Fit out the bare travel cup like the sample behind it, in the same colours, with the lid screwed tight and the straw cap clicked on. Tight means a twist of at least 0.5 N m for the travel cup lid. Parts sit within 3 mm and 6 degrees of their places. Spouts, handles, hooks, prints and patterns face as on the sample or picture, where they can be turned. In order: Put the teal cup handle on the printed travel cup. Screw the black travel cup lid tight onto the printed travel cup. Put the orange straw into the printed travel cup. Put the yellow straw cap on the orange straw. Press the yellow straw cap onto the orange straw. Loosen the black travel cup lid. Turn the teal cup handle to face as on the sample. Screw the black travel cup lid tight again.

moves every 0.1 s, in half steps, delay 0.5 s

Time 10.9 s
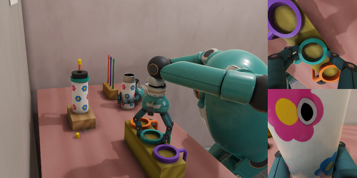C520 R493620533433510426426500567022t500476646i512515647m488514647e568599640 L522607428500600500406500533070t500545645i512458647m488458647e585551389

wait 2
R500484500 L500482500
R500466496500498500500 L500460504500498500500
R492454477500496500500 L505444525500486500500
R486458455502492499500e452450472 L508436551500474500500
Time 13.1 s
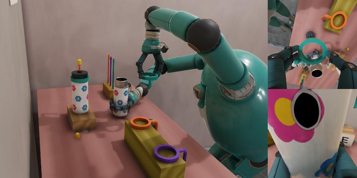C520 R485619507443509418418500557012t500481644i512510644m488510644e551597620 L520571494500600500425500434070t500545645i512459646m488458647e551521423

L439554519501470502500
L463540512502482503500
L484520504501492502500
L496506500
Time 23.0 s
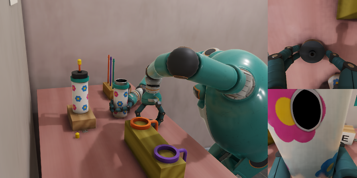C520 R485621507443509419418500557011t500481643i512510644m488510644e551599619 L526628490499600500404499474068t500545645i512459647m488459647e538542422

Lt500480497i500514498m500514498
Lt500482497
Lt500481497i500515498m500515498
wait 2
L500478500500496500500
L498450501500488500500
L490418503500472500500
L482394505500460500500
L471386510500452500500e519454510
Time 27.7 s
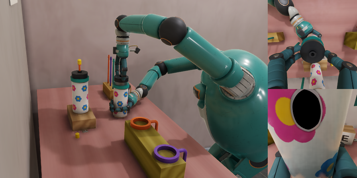C520 R485621507443509419418500557011t500481643i512510644m488510644e551599619 L491583515501600499526499404060t500540645i512463647m488464647e535523456

L500500500
hold
hold
hold
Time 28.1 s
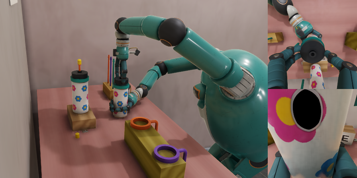C520 R485621507443509419418500557011t500482643i512510644m488510644e551599619 L491585515501600499526499404060t500540645i512463647m488464647e534523455

hold
hold
L499504498500532500500
L499506498500564500500
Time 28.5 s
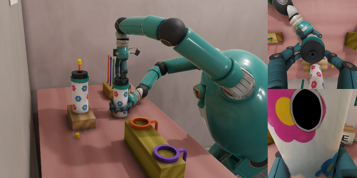C520 R485621507443509418418500557011t500482643i512510644m488510644e551599619 L491585515501600499526499404060t500540645i512464647m488464647e534523455

L500508500500586500500
L502508499498600501500
L501508497498606501500
L499508498500608500500
L499508498500608500500e493514492
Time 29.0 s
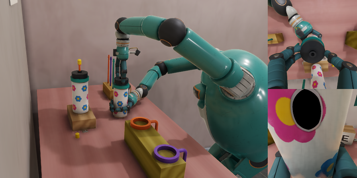C520 R485621507443509419418500557011t500482643i512510644m488510644e551599619 L491585515500600499518499402060t500540645i512463647m488464647e534524455

L499508498498608501500
L499508498498606501500
L499508498498608501500
L499508498498606501500
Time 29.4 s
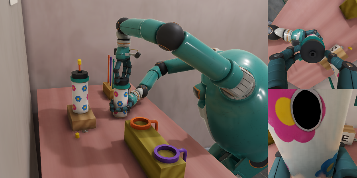C520 R485621507443509419418500558011t500482643i512510644m488510644e551599619 L492586515499600499449499414060t500540645i512463647m488464647e532528453

L499508498498608501500
L499508498498608501500
L499508498498606501500e493514499
L499508498500606500500e495512499
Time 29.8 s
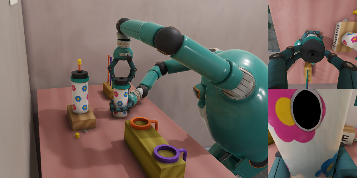C520 R485621507443509419418500558011t500482643i512510644m488510644e551599619 L492586515498600500403499477060t500540645i512463647m488464647e531531451

L499508498500608500500
L498508497498608501500
L499508498498606501500
L499508498500606500500
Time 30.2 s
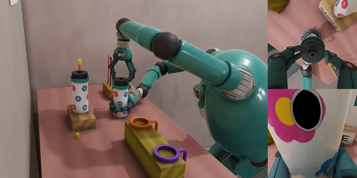C520 R485621507443509419418500558011t500482643i512510644m488510644e551599619 L492586515499600501416498554060t500540645i512463647m488464646e529535450

L497508499500608500500
L497508499500606500500e497510499
L497508499500606500500
L499508498500608500500
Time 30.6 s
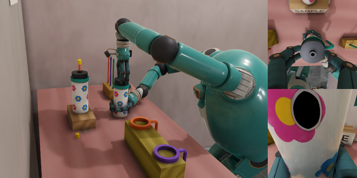C520 R485621507443509419418500558011t500482643i512510644m488510644e551599619 L491586515500600501480499598060t500540645i512463647m488464646e528538450

L499508498498608501500
L499508498498608501500
L497508499500606500500
L499508498499606498500
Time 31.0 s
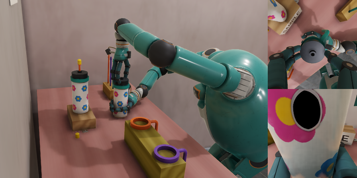C520 R485621507443509419418500558011t500482643i512510644m488510644e551599619 L491586515501600501555498583060t500540645i512463647m488464646e526541450

L500508500498606501500e496508505
L500508500498594501500e498508501
L499508498500576500500t500485498i500511498m500511498e497506502
L499508498499546498500t500495500i500504500m500504500
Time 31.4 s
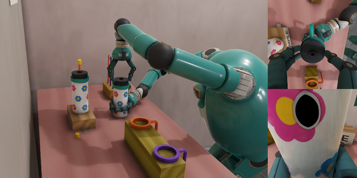C520 R485621507443510419418500558011t500482643i512510644m488510644e551599619 L491586515501600500598499518060t500540645i512463647m488464647e525544451

L499508498t500501500i500499500m500499500
Lt500502500i500498500m500498500
Lt500503500i500497500m500497500
Lt500504500i500496500m500496500
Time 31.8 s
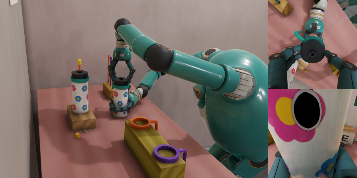C520 R485621507443510419418500558011t500482643i512510644m488510644e551599619 L491586515501600499588499452060t500540645i512463647m488464647e524546452

hold
Lt500501500i500496500m500496500
L500500500500496500500
L500498500500470500500t500499500
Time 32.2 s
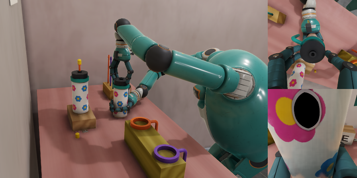C520 R485621507443509419418500558011t500482643i512510644m488510644e551599619 L491587515501600499571499430063t500542645i512462647m488462646e524546452

L500496500500440500500
L499496498500418500500
L499496498500404500500
L500496500501398502500
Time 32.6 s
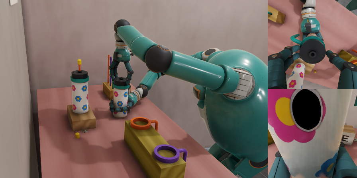C520 R485621507443509419418500557011t500482643i512510644m488510644e551599620 L491587515501600499571498430070t500546645i512458647m488459646e524546452

L502498499501396502500
L501500497500396500500e508484493
L501500497500398500500
L502500499500396500500
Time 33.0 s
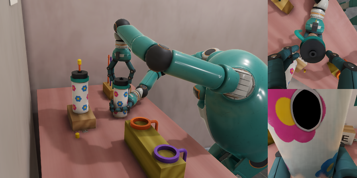C520 R485621507443509418418500557011t500482643i512510644m488510644e551599620 L491587515502600499593498463071t500545645i512456647m488457646e525545452

L501502502500398500500
L500500500500396500500
L502500499500396500500e506484499
L502500499500396500500
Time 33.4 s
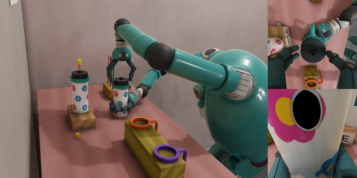C520 R485621507443509418418500557011t500482643i512510644m488510644e551599619 L491586515501600500592499538071t500545645i512456647m488457646e526543451

L502498499500398500500
L501498502500398500500
L501500502500396500500
L501500502502398499500e509480500
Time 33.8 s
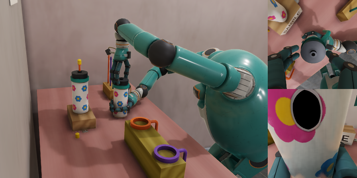C520 R485621507443509418418500557011t500482643i512510644m488510644e552599619 L491586515500600500539499592071t500545645i512456647m488457646e526541450

L503500501502396499500
L503500501500396500500
L501502502499398498500
L499500503499398498500
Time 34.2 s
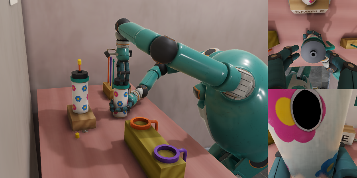C520 R485621507443509419418500557011t500482643i512510644m488510644e551599620 L491586514500600500462500592071t500545645i512456647m488457646e528538450

Rt500513495i500496500m500494499 L498500501500400500500
L500500500500410500500
L500500500500426500500e507484505
L500500500500456500500
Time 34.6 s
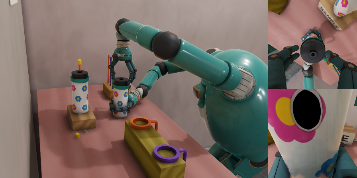C520 R485621507443509418418500557011t500482643i512510644m488510644e552599619 L492586515500600501412499548071t500545645i512456647m488457646e529534450

Ri500493498m500493498
hold
hold
Rt500521491i500487496m500486495 Lt500495500i500505500m500505500
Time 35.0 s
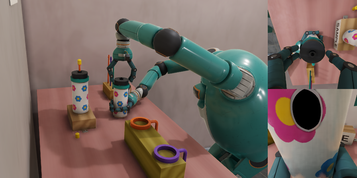C520 R485621507443509419418500557012t500482643i512511645m488511644e552599619 L492586515500600500405500467071t500545645i512456647m488457646e530532451

Rt500527486i500483493m500482492
Ri500483493m500482492 Lt500495500i500505500m500505500
Rt500527486i500486494m500484493 Lt500495500i500505500m500505500
Rt500526487i500488496m500486495 Lt500501500i500505500m500501500
Lt500488498i500509499m500509499
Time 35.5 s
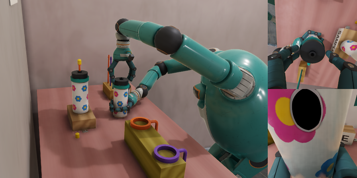C520 R485621507443509419418500557012t500482643i512511645m488511644e551599619 L492586515500600500414500450071t500545645i512456647m488457646e531530452

Lt500474494i500519497m500519497
Lt500463488i500527493m500527493
L500502500500516500500t500465489
L500506500500544500500t500464489i500529493m500529493
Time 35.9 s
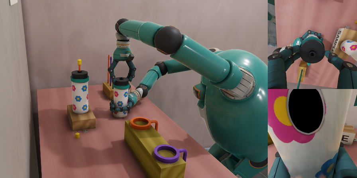C520 R485621507443509419418500558006t500483642i512507642m488507642e551599619 L492586515500600500413500450063t500541646i512461647m488461647e531530452

L500506500500570500500
L501506497500588500500
L501506497500598500500
L499506498499602498500
L499506498499604498500e495514499
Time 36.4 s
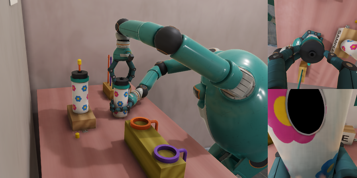C520 R485621507443509419418500558007t500483642i512507642m488507642e551599619 L492586515500600500411500454059t500538645i512462647m488462646e531530452

L499508498500604500500
L501506497498602501500
L500506496497602499500
L499508498497602499500
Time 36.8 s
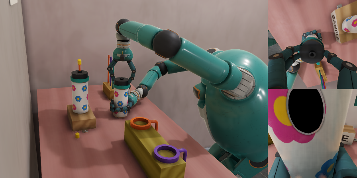C520 R485621507443509419418500558007t500483642i512507642m488507642e551599619 L492587515499600501401499513059t500538645i512463647m488462646e529533450

L499508498499602498500
L498508497497604499500e496512500
L498508497498602501500e496510500
L498508497498602501500e496510500
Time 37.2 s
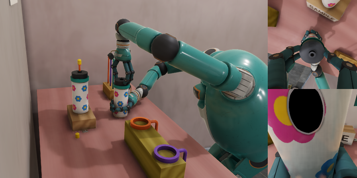C520 R485621507443509419418500558007t500483642i512507642m488507642e551599619 L491587515500600501431499572058t500538645i512463647m488462646e528536450

L498508497497600499500
L498508497497604499500
L498508497498604501500
L498508497498596501500
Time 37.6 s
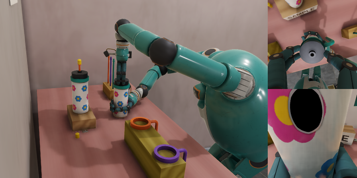C520 R485621507443510419418500558007t500483642i512507642m488507642e551598619 L491587515500600501510499600058t500538645i512463647m488463646e527540450

L497508499497584502500
L497508499498568501500
L498508497498550501500
L498506497499540503500
